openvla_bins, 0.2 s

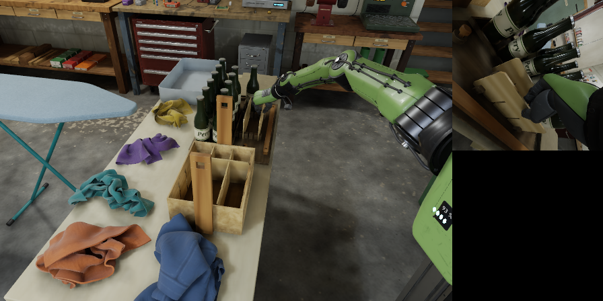R 154 -171 1309, 10 38 92, -98 -13 16, 0, tips 15 39 124, 24 54 126, 6 54 125, -10 40 63. Base. Camera 773, 1 -79 -61

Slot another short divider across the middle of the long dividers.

128 126 127 128 128 128 1 128 128 128 127 127 128 129 127 128 128 128 126 128 128 128
